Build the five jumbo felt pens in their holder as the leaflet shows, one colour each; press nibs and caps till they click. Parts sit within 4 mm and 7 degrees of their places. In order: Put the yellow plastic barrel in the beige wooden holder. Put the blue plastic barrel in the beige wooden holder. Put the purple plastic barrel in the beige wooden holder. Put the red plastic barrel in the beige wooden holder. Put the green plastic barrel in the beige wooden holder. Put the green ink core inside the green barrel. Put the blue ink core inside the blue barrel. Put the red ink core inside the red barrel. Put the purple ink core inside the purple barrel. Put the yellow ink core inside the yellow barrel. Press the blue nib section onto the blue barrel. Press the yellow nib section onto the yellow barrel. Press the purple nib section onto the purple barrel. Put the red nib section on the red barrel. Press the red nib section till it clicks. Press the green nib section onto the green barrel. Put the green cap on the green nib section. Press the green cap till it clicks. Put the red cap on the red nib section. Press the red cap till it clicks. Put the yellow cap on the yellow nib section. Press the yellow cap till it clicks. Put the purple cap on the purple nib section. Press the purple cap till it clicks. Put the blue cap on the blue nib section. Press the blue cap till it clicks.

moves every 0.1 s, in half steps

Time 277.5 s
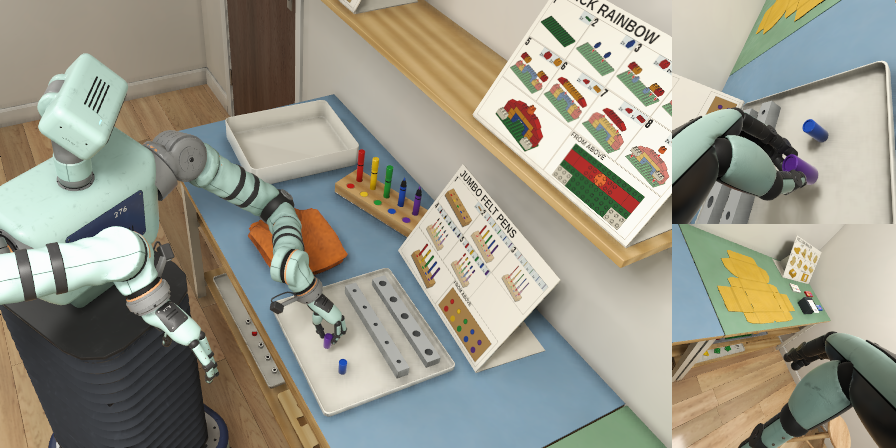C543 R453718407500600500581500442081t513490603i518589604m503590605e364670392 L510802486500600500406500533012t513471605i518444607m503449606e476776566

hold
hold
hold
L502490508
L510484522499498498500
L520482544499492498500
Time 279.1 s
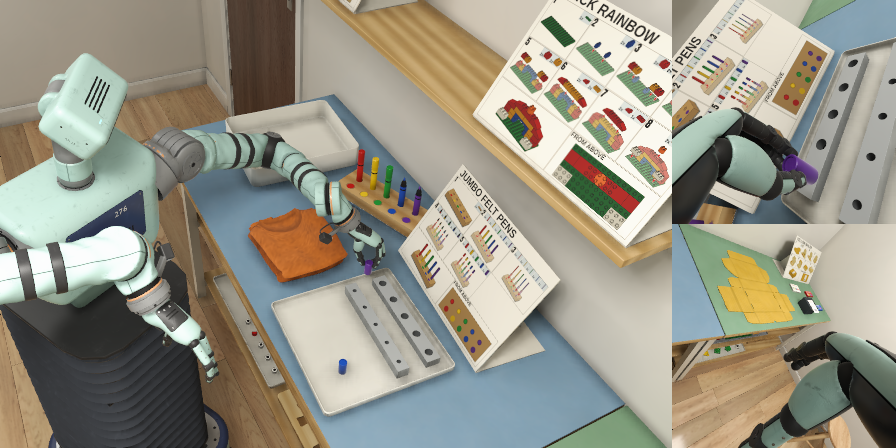C543 R453718407500600500581500442081t513490603i518589604m503590605e365670392 L533788531503600498401504510012t513471605i518444607m503449606e469755599

L541474587501486497500
L541474587501486497500
L541472587501488497500
L541472587501488497500
L541474587500486496500e493492508
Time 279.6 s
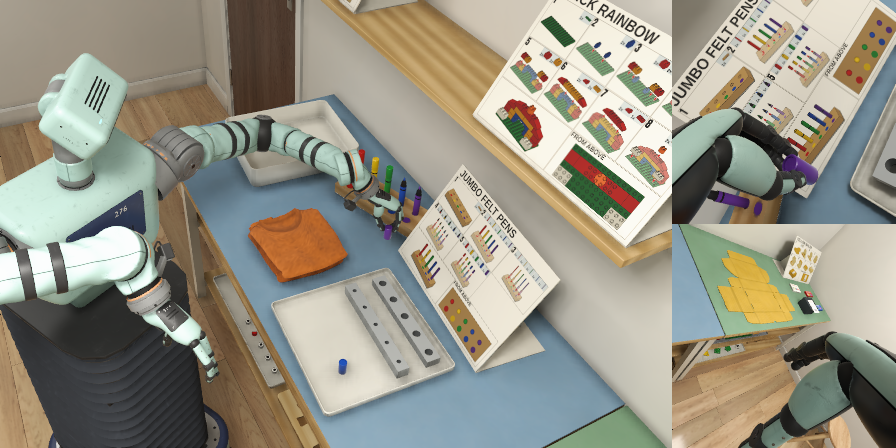C543 R453718407500600500581500442081t513490603i518589604m503590605e365670392 L547781558506600498400506497012t513471605i518444607m503449606e464748606

L540474585498486497500e497496504
L540474585501486497500
L540472585501486497500
L540472585501486497500
L542474584501486497500
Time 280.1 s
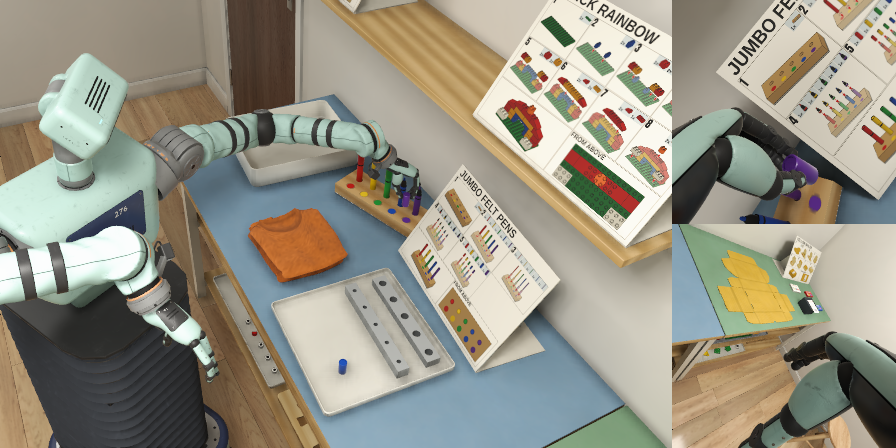C543 R453718407500600500581500442081t513490603i518589604m503590605e365670392 L560774583508600497402508484012t513471605i518444607m503449606e465745607

L540476581500486496500
L532480569500486496500
L525488557501488497500
L517500539
L511510524
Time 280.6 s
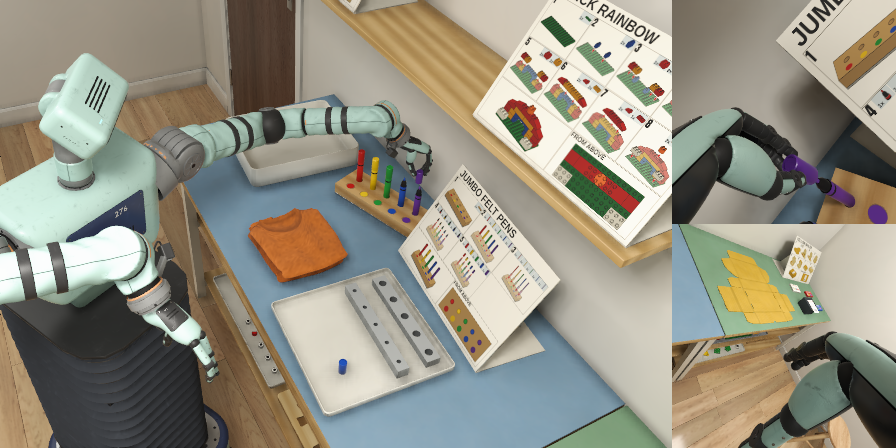C543 R453718407500600500581500442081t513490603i518589604m503590605e364670392 L569771600510599497404509474012t513471605i518444607m503449606e469742605

L504508511
hold
hold
hold
L497496499
L497498499
